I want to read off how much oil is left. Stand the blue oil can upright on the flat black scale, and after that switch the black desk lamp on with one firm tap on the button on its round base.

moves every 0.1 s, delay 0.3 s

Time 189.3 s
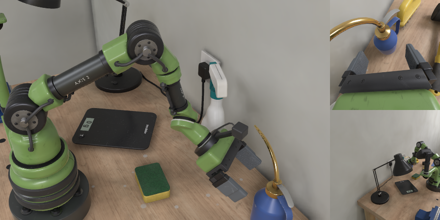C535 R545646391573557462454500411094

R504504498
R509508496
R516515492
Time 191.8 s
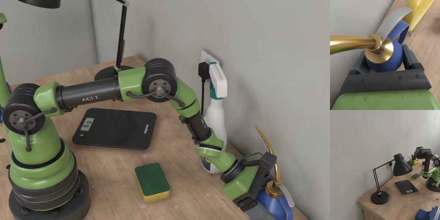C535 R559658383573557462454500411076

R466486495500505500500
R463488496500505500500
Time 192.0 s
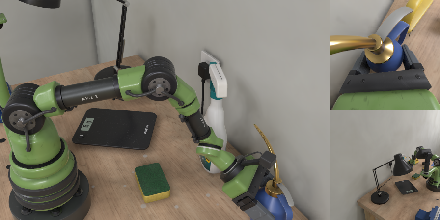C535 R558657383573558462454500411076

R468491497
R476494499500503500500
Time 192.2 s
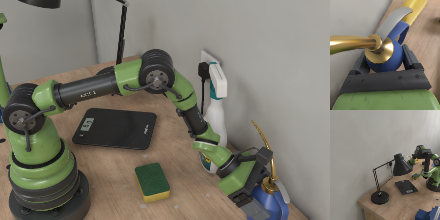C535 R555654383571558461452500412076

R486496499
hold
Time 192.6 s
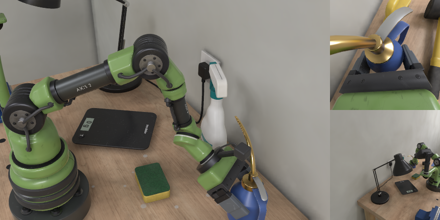C535 R544651382569558458448500415076

hold
R494498501
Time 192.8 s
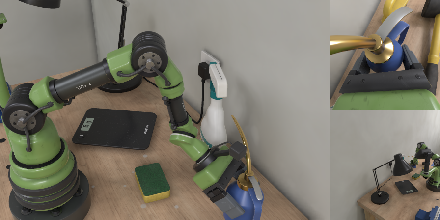C535 R543651382569558457448500415076

R487497501500500499500
R474494503500501499500
R462492506
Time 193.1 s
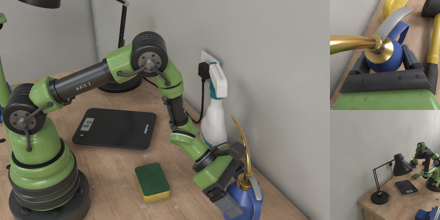C535 R543651382569558457447500415076

R450489515
R442487526500499500500
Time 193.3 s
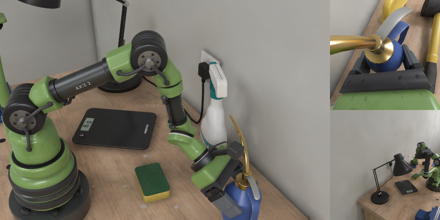C535 R541651382569558457447500415076

R443487543500495500500
R448488557500491500500
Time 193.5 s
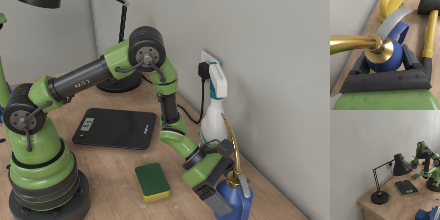C535 R537650382569558457447500415076

R455491567499488500500
R459494572499485500500
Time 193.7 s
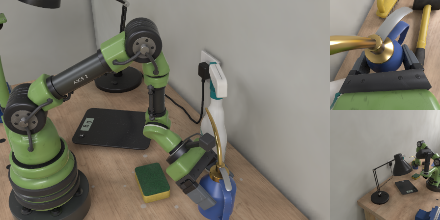C535 R527647386569558457447500415076

R461497574499483500500
R460500575500482500500
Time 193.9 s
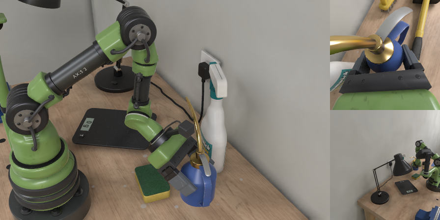C535 R517645395571558460451500413076

R458502576500481500500
R456504576500480500500
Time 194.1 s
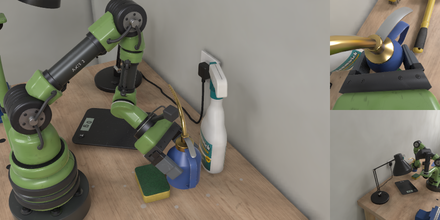C535 R511644406574557465457500410076

R453505575500479501500
R452506573500478501500
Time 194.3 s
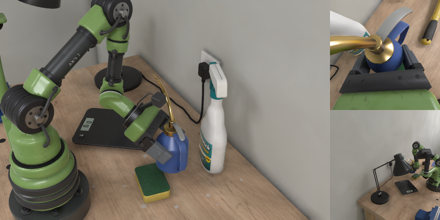C535 R504644419577557472467500406076

R451508569500477501500
R453510563500478501500
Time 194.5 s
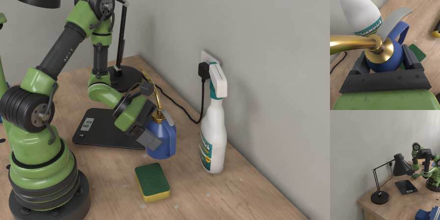C535 R497644431580557481477499403076

R461514550500481501500
R471518537501486501500
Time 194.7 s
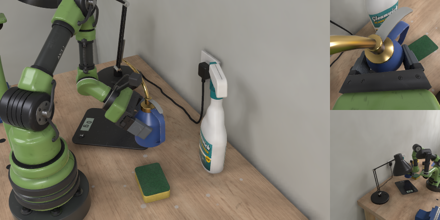C535 R490645443582557490489499401076

R482520522501491500500
R491518511
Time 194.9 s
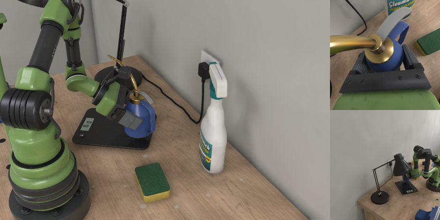C535 R482647454582557500501499400076

R496512504
hold
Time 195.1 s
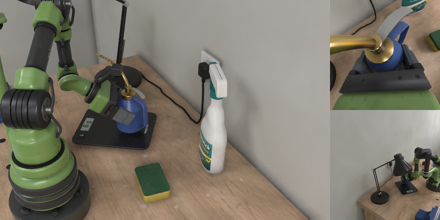C535 R476649461582557508510499401076

R499502501
hold
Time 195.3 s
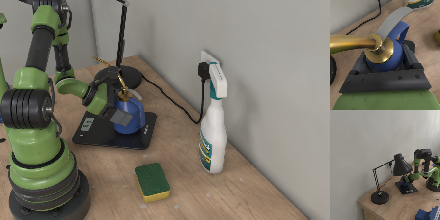C535 R474653463581557511514500401076

hold
R500502500500499501518
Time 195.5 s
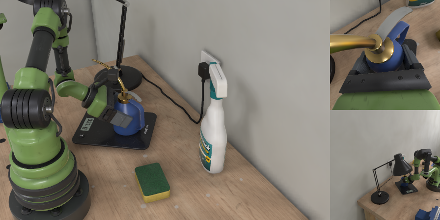C535 R474654463581557512514500401076

hold
hold
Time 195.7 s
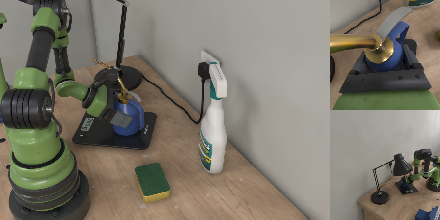C535 R474654463581557512514500401076

hold
hold
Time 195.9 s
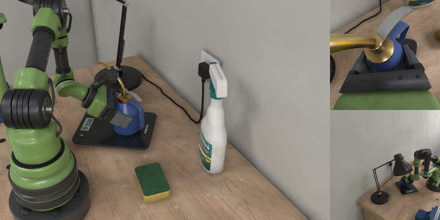C535 R474654463581557512514500401087

hold
R498494500500498500500
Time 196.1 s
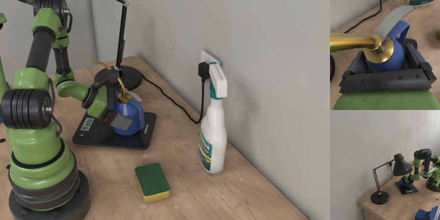C535 R474654463581557512515500401094

R495486500500495500500
R490472500500491500500
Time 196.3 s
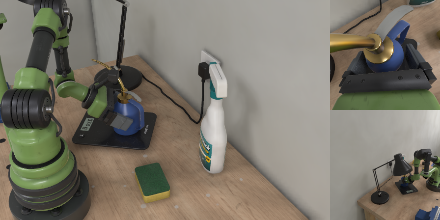C535 R474654463581558512515500401094

R485461499499486500495
R477454501498479503500
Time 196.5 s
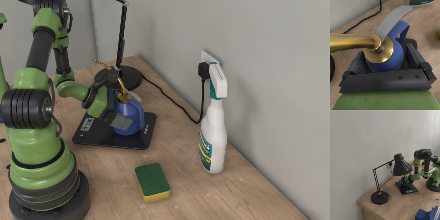C535 R474654463581558513515500401094

R470455504496472507486
R461470512493466513500
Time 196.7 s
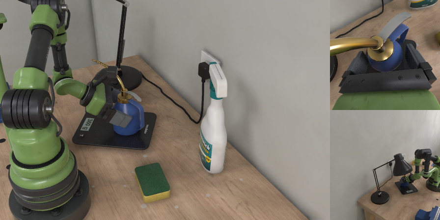C535 R473650463580558516520500402094

R454488520490462517481
R450506533487459516500
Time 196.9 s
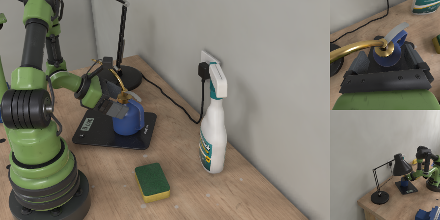C535 R470643463578558524529500404089

R450519544487457513480
R456530553489460507500
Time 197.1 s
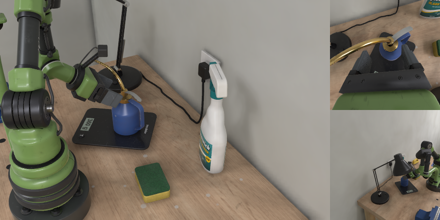C535 R464636465569564535546499411075

R465538558492465502480
R478542561496475498500
